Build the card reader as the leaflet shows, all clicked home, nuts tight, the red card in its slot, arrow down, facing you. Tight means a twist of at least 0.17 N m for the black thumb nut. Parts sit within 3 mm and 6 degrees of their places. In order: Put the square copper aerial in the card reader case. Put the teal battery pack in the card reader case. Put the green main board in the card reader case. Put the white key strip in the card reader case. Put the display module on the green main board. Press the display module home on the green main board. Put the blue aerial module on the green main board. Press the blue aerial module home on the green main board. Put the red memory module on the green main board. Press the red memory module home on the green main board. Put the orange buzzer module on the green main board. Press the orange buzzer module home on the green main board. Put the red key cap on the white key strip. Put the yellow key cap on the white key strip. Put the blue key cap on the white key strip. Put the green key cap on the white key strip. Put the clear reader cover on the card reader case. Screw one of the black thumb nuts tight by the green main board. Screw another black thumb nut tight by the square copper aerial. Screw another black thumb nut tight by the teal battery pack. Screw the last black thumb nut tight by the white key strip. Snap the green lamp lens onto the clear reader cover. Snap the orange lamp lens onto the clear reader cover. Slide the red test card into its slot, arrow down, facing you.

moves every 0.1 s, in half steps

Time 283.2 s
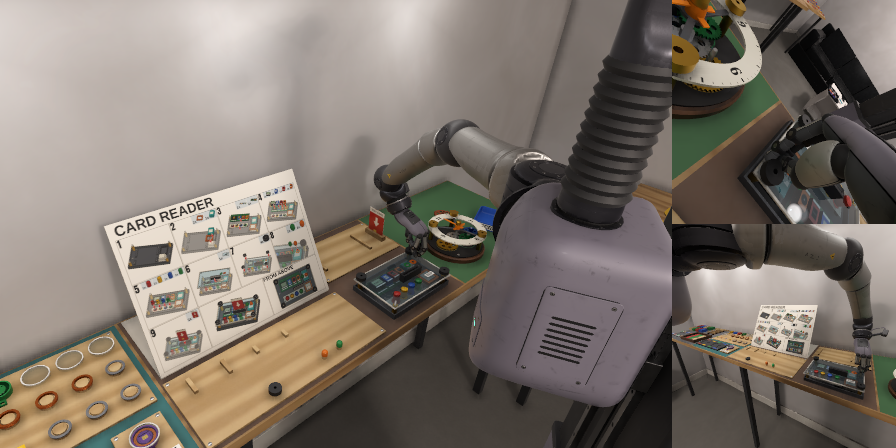C531 R561664502501600499574499433000t504548597i521541604m507550606r491536547e564574464

Rm497484493
hold
hold
R487490506t511506498
R489480506
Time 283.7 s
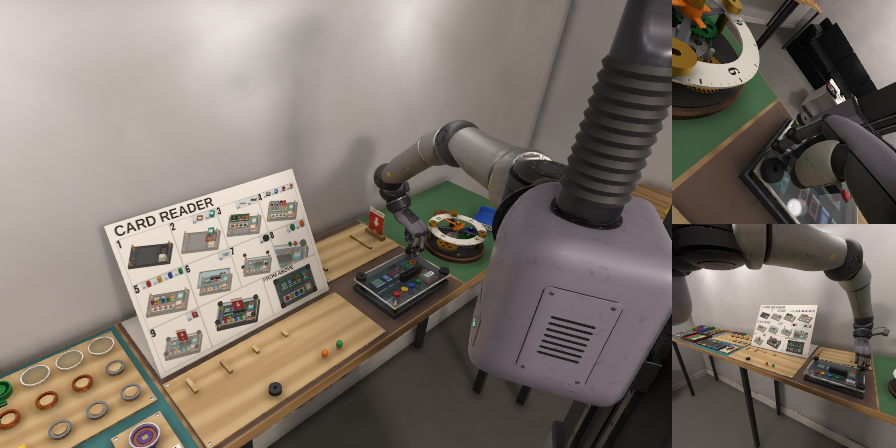C531 R560663502501600499573499432000t505550596i522543605m499550607r491536547e564574464

R491474503
R492472501
R492476503t502501500
Ri496492497
Rt502502499m501498499
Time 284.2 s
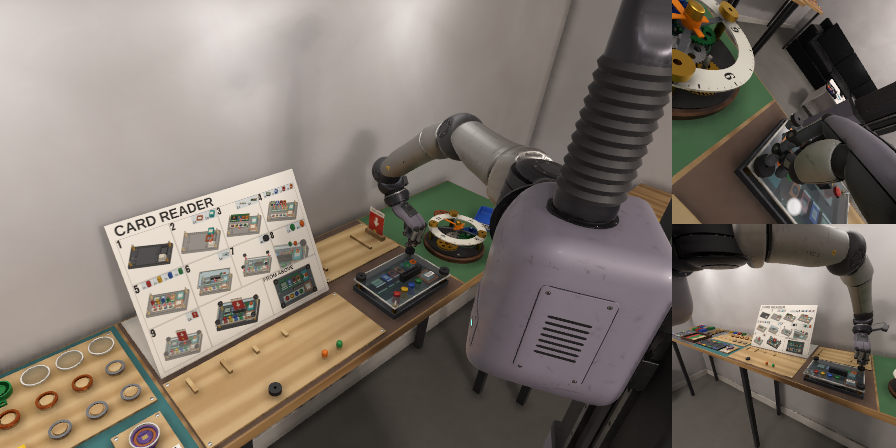C531 R558659503500600500573500432000t513552596i520538603m503536600r491536547e565571464

hold
Ri497493497
hold
Rt501499502i499495497m500501501r500501499
Rt500489506i502503499m500508503r500500502
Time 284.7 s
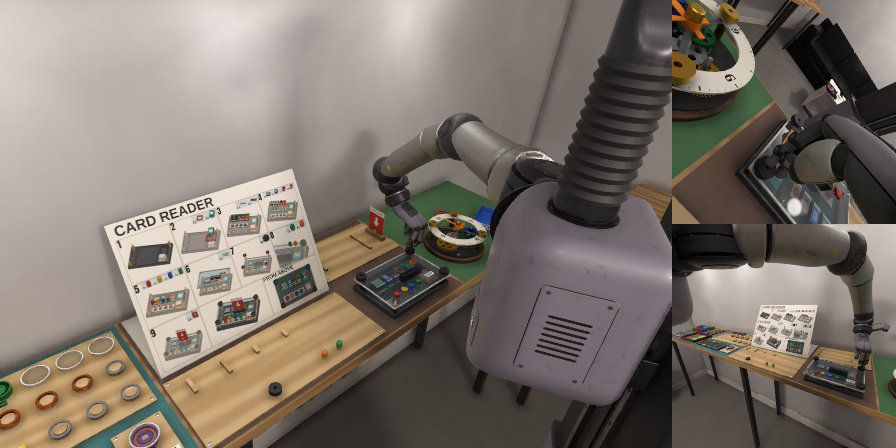C531 R559659503500600500573500432000t512552597i519539603m504535600r491536547e565571464

Rt499475509i504515500m500518505r500499504
Rt498467509i503521500m500524505r500498508
Rt497467508i503520501m500522505r500498506
Rt497471507r500499504
Rt499488501i500505501m501505501
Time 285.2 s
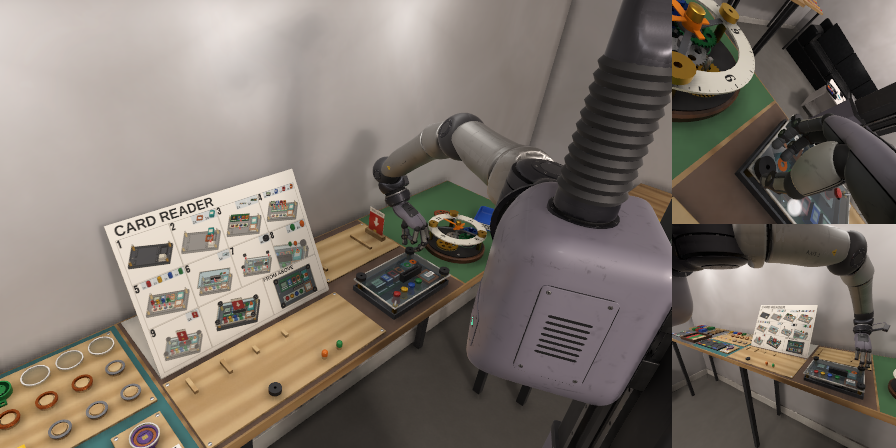C531 R559659503500600500573500432025t511522606i523559603m504559605r491534554e565571464

Rt500496500i499501501r500500501
Rt501499499
hold
Ri499499501
Rt501500500
R499498498500492500500t502501500i498499501
R499498498500470500500
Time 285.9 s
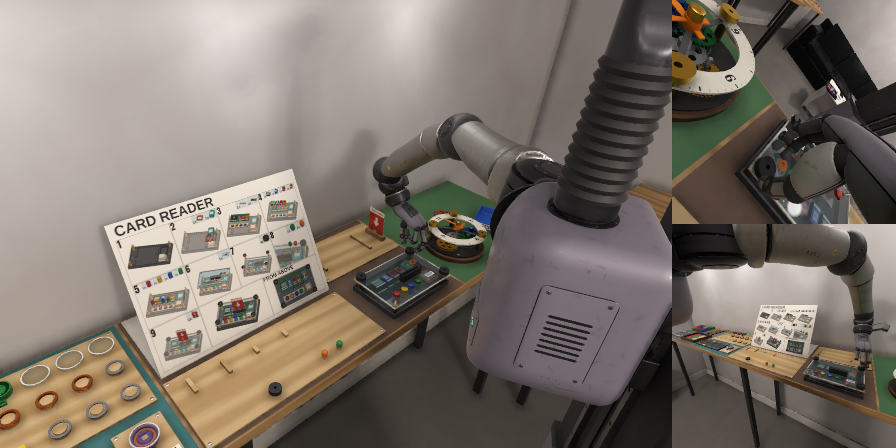C531 R559659503500600500574500433029t512518605i521560605m505560605r491534555e565571464

R501498496500446500500i499500500
R501498496500430500500
R501498496500424500500
R499498498500424500500
R499498498500424500500
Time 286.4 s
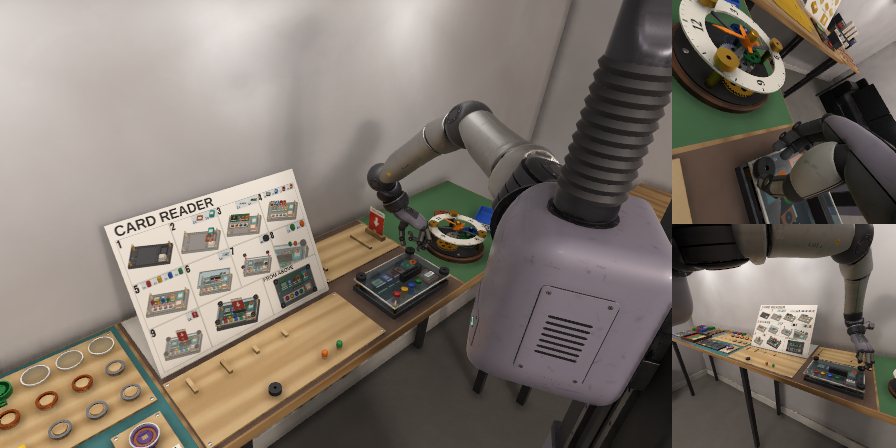C531 R559659503500600500597499474028t513519605i520560605m505560605r491534555e568564465

R499498498500424500500
R499498498500424500500
R499498498500424500500e525472498
R499498498500424500500
R499498496500424500500
